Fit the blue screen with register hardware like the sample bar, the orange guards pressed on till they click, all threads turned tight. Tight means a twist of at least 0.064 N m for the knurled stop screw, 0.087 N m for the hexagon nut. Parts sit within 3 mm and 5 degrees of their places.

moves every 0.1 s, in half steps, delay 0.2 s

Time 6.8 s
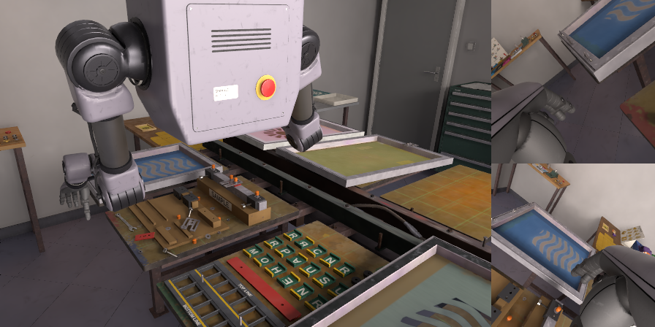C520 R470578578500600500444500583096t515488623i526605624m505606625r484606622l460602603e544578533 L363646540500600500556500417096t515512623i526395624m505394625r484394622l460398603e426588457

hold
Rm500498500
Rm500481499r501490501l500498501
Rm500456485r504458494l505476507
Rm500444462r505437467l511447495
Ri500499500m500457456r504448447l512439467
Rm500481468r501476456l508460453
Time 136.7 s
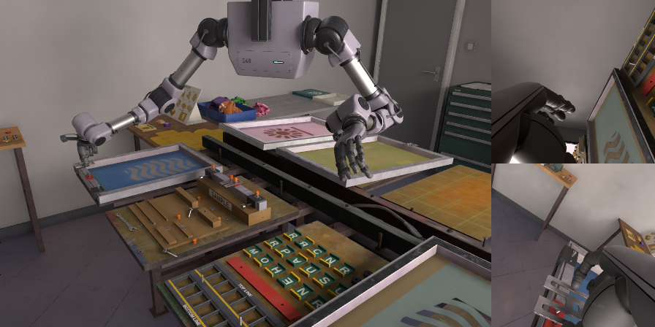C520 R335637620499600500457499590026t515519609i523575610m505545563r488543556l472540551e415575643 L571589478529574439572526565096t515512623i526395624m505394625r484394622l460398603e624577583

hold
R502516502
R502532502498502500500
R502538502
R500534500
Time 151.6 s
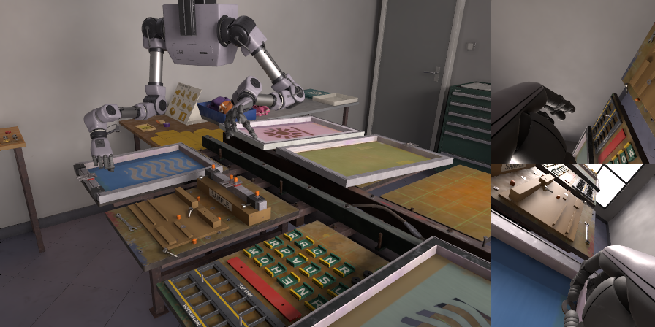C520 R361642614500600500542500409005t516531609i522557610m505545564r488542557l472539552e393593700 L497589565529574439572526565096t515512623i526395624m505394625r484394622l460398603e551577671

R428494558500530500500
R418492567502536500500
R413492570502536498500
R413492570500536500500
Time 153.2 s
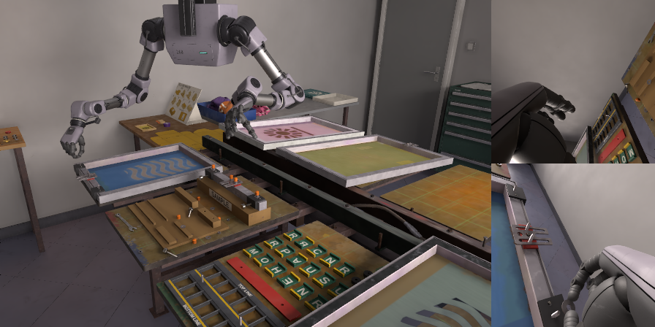C520 R314641652501600501474501403005t516531609i522557610m505545564r488542557l472539552e362586743 L497589565529574439572526564096t515512623i526395624m505394625r484394622l460398603e551577671

R500510498500498498500
R500518498
R500522500
R500520500502498500500
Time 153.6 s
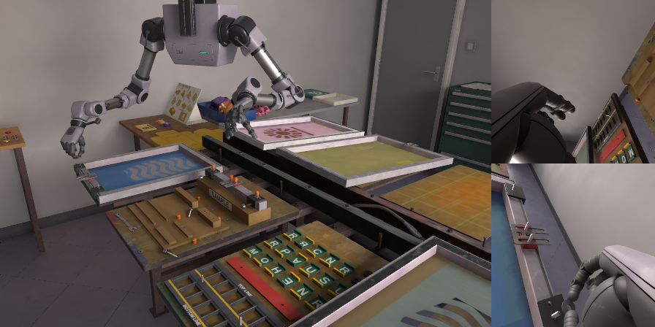C520 R314642652501600501474501403005t516531609i522557610m505545564r488542557l472539552e362586743 L497589565529574439572526565096t515512623i526395624m505394625r484394622l460398603e551577671

hold
R500502498500500500500
hold
hold
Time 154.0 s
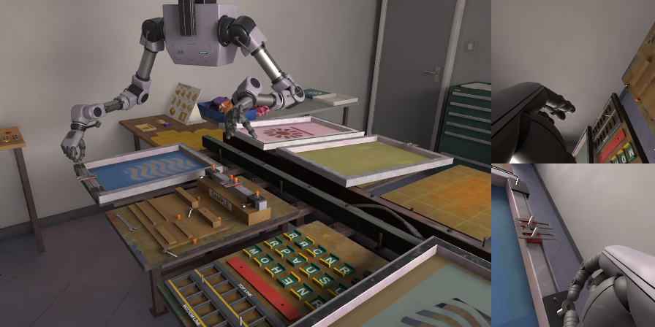C520 R314646652502600502476502403005t516531609i522557610m505545564r488542557l472539552e363587741 L497589565529574439572526565096t515512623i526395624m505394625r484394622l460398603e551577671

R500506502
R500512502
R500516502
R500516500
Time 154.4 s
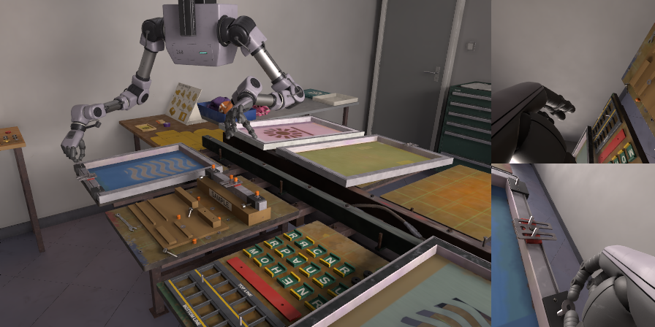C520 R314646652502600502475502403005t516531609i522557610m505545564r488542557l472539552e363587741 L497589565529574439572526565096t515512623i526395624m505394625r484394622l460398603e551577671

R500518500
R500522500
R500516500
hold
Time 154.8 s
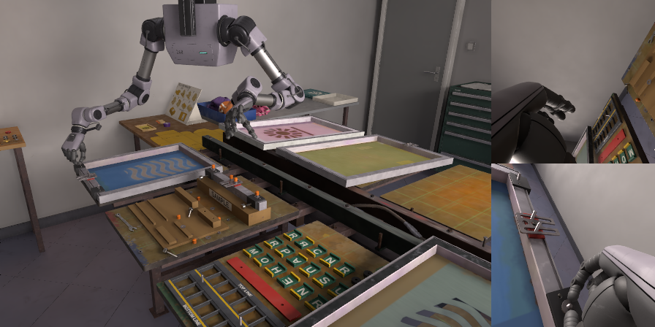C520 R314649652502600502475502403005t516531609i522557610m505545564r488542557l472539552e364588740 L497589565529574439572526565096t515512623i526395624m505394625r484394622l460398603e551577671

hold
Rt500504498i500497498
Rt500501500i500499500
Rt500499500i500501500
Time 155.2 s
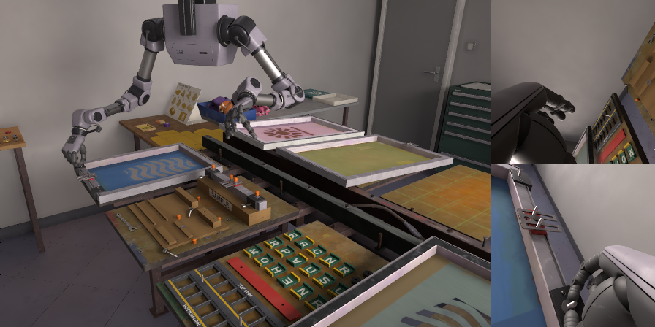C520 R314651652502600502475502403005t516531609i522557610m505545564r488542557l472539552e365588739 L497589565529574439572526565096t515512623i526395624m505394625r484394622l460398603e551577671

hold
Rt500498500i500502500
Ri500502500
Rt500496500i500504500
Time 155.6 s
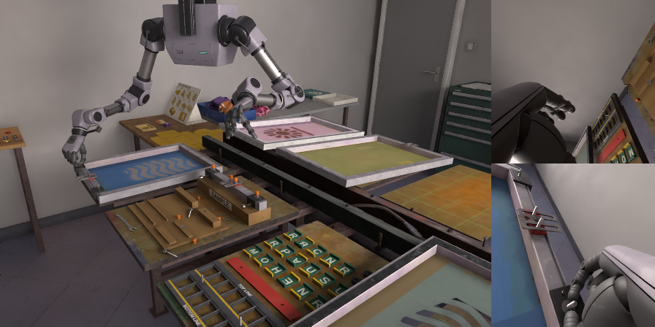C520 R314651652502600502475502403006t515530609i522558610m505545564r488542557l472539552e365588739 L497589565529574439572526565096t515512623i526395624m505394625r484394622l460398603e551577671

Rt500495500i501508500m500499503r500499502l500499502
Rt500497500m500499505r500499505l500499504
Rt501500500m500500506r500499505l500498505
Rt500501500i500501500m500500506r500499505l500499505
Rt500501500m500500505r500499504
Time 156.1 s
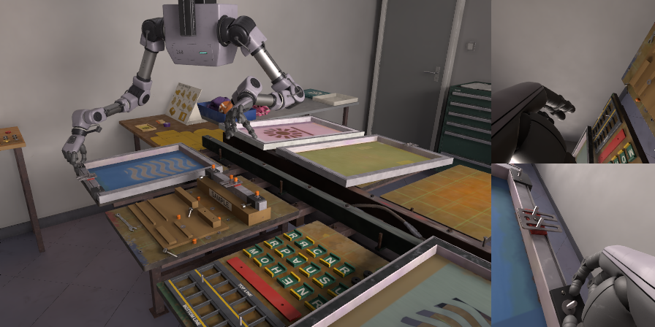C520 R314651652502600502475502403014t515526609i523565609m505544568r488541561l473538555e365588739 L497589565529574439572526565096t515512623i526395624m505394625r484394622l460398603e551577671

R500496500l500500502
R500480500l500500501
R500464500r500500501
R500456500
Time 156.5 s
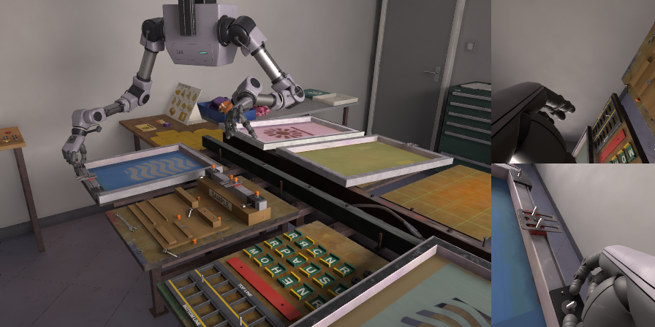C520 R314651652502600502475502403013t516527609i523565609m505544574r489540565l473538559e365588739 L497589565529574439572526565096t515512623i526395624m505394625r484394622l460398603e551577671

R500460500
R500476500
hold
hold
